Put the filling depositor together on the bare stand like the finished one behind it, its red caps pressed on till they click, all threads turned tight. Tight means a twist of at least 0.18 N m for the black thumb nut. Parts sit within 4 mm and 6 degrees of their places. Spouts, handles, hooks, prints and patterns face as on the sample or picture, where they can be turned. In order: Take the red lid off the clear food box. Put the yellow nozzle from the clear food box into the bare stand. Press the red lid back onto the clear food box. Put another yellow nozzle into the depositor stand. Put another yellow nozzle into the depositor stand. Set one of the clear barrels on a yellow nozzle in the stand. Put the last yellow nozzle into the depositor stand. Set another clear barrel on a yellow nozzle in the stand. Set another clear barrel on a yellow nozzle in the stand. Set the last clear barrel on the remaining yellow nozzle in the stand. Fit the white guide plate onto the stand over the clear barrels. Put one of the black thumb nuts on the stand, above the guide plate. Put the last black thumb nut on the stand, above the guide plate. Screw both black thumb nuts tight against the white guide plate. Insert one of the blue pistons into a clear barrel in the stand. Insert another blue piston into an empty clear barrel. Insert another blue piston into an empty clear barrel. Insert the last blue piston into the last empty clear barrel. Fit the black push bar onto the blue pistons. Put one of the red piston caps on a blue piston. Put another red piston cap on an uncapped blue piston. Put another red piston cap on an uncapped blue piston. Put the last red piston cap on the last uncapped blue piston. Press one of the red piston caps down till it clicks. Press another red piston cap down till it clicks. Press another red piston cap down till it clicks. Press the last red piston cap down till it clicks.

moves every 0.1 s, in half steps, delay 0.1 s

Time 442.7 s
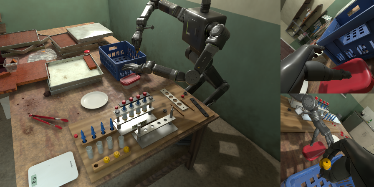C538 R497660601495598483470483406027t515526624i524568625m506568625r490543557l478542552e536590699 L483692556463589526572545448084t568472617i524373613m504372620r486381617l470394601e588663498

Lt477456473i501494492m500486488l494491491
Lt487486491i499500500r499494494l498497496
Lt495502503i495517515m499512509r500503502l499500499
Lt495517512i491546527m499562522r502539521l501516511
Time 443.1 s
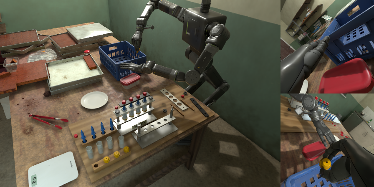C538 R497660601495598483470483406027t515526624i524568625m506568625r490543557l478542552e536590699 L483692556463589526572545448030t560398574i526359600m504348604r482356599l461379588e588663498

Lt485531513i493576523m501598495r505584506l508555515
Lt474541505i497568509m503586458r507591469l515577489
Lt470539495i499540499m503543455r505558445l513560461
Ll512525459
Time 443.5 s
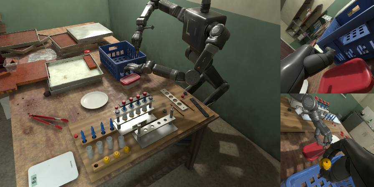C538 R497660601495598483470483406027t515526624i524568625m506568625r490543557l478542552e536590699 L483692556463589526572545448000t539434587i517442627m505453590r489453594l469451592e588663498

Lt488514495i500504499m500502493
Lt494504497i500504499m500500495r500500496l501500494
Rt500507498i500497499r500500501l500499500 L500508500t497502498
Rt500506499 L498532505i500503499
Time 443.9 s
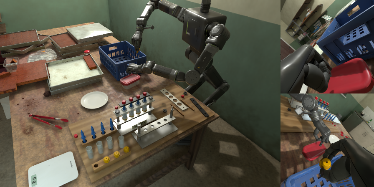C538 R497660601495598483470483406027t515526624i524568625m506568625r490543557l478542552e536590699 L483693556463589526572545448000t522455581i517450625m506457576r490460566l478462560e588663498

Rr500499501l500499501 L497550508
Rt500509498i499496499 L500546504
Rt500510498m500496499r500500499l501501500 L502532499
Rl501501499 L504524498
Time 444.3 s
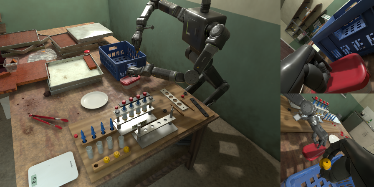C538 R497660602495598483470483406027t514526624i524568625m506568625r490542558l478541553e536590699 L482701557463589526572545448000t521455581i517452625m506456575r490460566l478461560e588665501

Rt501509498r500501498 L502526499
Rl500500499 L502530499
Rt501507499m500496499 L504538498
L505538498
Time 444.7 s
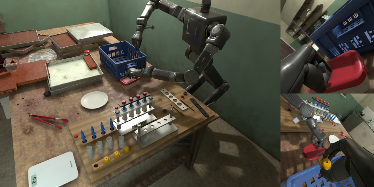C538 R498660601494598483470483406027t514526624i524568625m506569625r490543556l478542552e536590699 L482703557462588527572547448000t521455581i517453624m506456575r490460566l478461560e588665502

Li500499500
Rt501507498i500497500m500497499r500500501
Rt501505499i500498500m500498499l501500501
Rr500499502l501499502 Li500498501
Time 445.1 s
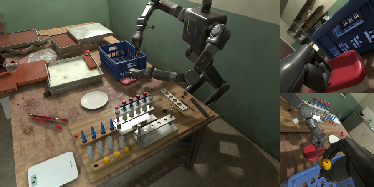C538 R498660601494598483470482406027t514526624i524568625m506568625r490543556l478541551e536590698 L482703557461588528571548449000t521455581i517452624m506456575r490460566l478461560e588665502

Rt500504499r500499503l501499502 Li499497501
R496498500l500499502 Li500498501
R489472509500502500500t500505499e513512514 L502512499i499500500
R477438523502506499500t500507498i499496499m500497499e526520528 L502482499
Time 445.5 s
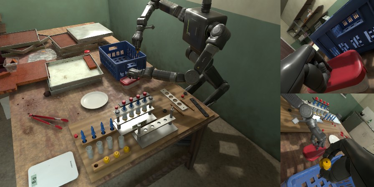C538 R498660602494598483470483406028t515525624i524568626m506569625r490542559l479540554e536590699 L482704557461588528571548449000t521456581i517452625m506456575r490460566l478461560e588665502

R468418541502510499500t501509498m500496499r500500499l501501499 L500454500i500501500
R465418550502514499500i499495499r500501498 L500430500
R463420556502516499500t501511498i499494499m500495499r500501497l500501498 L512416484499498498500
R461426556502516499500 L526410465498496496500
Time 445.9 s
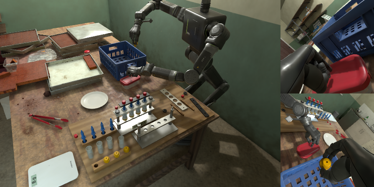C538 R492646609494599485464483408027t515526624i524568625m506569625r490542559l479541553e542593704 L482697558463589526572545448000t521456581i517452624m506456575r490460566l478461560e587664500

R459428560502516499500t501510498i499495499l500501498 L534410443496494495500
R457434561502516499500t501507499i499496499m500496499 L540416437495492493500
R456444563504516498500t501505499i499497499m500497499 L542420431496492491500
R454454564504516498500t501504499i500498499m500498499r500500501l501499501 L545422430496492491500
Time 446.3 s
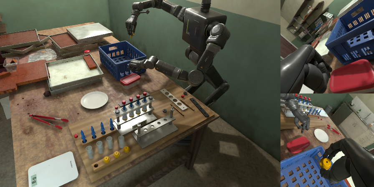C538 R483633621493599486454485413027t515526624i524568626m506568625r490543557l478542551e547593708 L488680548465591523576542450000t521456581i517453624m506456575r490460566l478461560e591660491

R468470547502512499500t500504499m500499499r500499502l501499503 L547424429494492492500
Ri500498500r500499503l501499503 L548424426494492492500
Rt500507498i499497499m500497499 L548426426496492491500
Rt501511498i499494499m500495499r499500500 L548426424496492491500
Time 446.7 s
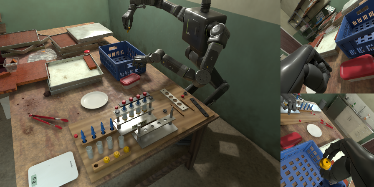C538 R477626631493599488447486417028t515525624i524568625m506569625r490542559l479541553e548593709 L497665534469593517581536453000t521456581i517453624m506456575r490460566l478461560e597653480

Rt501512498r500501498l500500498 L548428424496492491500
R502498499t501513497i499493499m500494498 L548428424496492491500
Rt501511497i499494499m500495498r500501498 L548430424496492491500
Rt501508498i499495499m500496499r500501498l500501499 L549430424496492491500
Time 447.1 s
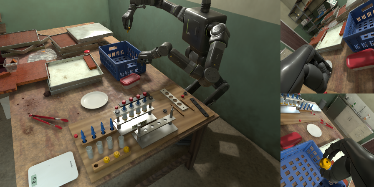C538 R477626630493599488447486416027t515527624i524568626m506569625r490542558l479541553e548593709 L506651519473596513585530457000t521456581i517453624m506456575r490460566l478461560e603643470

Rt500505499i500497499m500497499 L549434424496492491500
Rt500504499m500498499r500499500 L549434424496492491500
Rt500504499i500498499r500499502l501499502 L550436421495490489500
Rr500499503 L550438419497490488500
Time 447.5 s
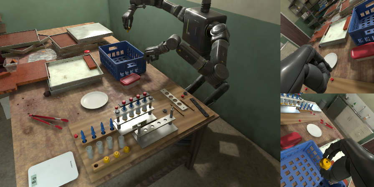C538 R477626630493599488447486416028t515526624i524568625m506569625r490543557l478542551e548593709 L516637504478597509589523461000t521456581i517453624m506456575r490460566l478461560e610633462

Rt501507499i499497500m500497500 L550450419497490488500
Rt501512497i499494499m500495498r499500500 L550462419496492491500
Rt501514497i499493499m500494498r500501498l500501499 L538478442497494493500
Rt501511498i499494499l500501498
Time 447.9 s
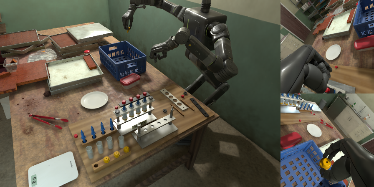C538 R477626630493599488447486416027t515526624i524568626m506568625r490542559l479541553e548593709 L527626486485599505593515467000t521456581i517453624m506456575r490460566l478461560e619624457

Rt501509498i499495499m500496499r500501498 L502498495
Rt501507498i499496499m500497499
Rt501505499i499497499m500498500
Rt501504499i500498499r500499501l500499501
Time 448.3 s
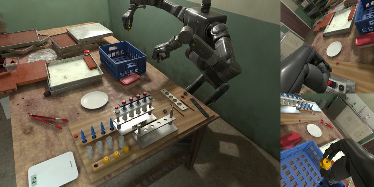C538 R477626630493599488447486416027t515526624i524568626m506568625r490543557l478541552e548593709 L528626484487599504594514468000t521456581i517453624m506456575r490460566l478461560e619624457

Rr500499502l500499502 L503498501
Rt500506499i500497499
R500496500t500508499i499496500m500497499
Rt500509498i499495499m500496498r500500499l501501499
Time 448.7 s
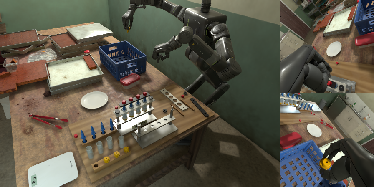C538 R477626630493599488447486416028t515526624i524568625m506569625r490542559l478540553e548593709 L528626484487599504594514468000t521456581i517453624m506456575r490460566l478461560e619624457

Rr500501498
Rt501506499i499497499m500497499
Rt501505499m500498500
Rt501506499r500499501l500499501 B499502501
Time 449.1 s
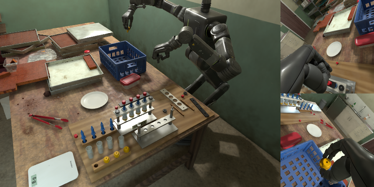C538 R477626630493599488447486416027t515526624i524568625m506568625r490543557l479541552e548593709 L528626484487599504594514468000t521456581i517453624m506456575r490460566l478461560e619624457

B496508503
B490519508
B484530513
R511492491t500505499r500500501 B479540517
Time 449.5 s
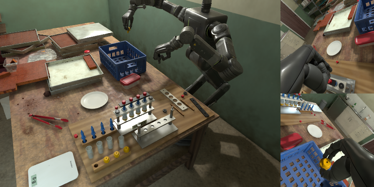C538 R478627627493599487448486416028t515526624i524568625m506569625r490542558l478540553e550593705 L531626482487599504594513469000t521456581i517453624m506456575r490460566l478461560e624624454

Rl500500501 B475548520
B471554523
Rr500500501 B469558525
B468559525
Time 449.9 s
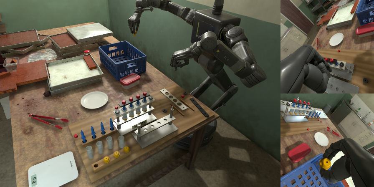C538 R496626600494599488454486413028t515526624i524568625m506569625r490542559l478540554e563592681 L558626458487599503596514475000t521456581i517453624m506456575r490460566l478461560e656624436

B469558524
B471554523
Ri500498500l501500501 B474549521
B478540517
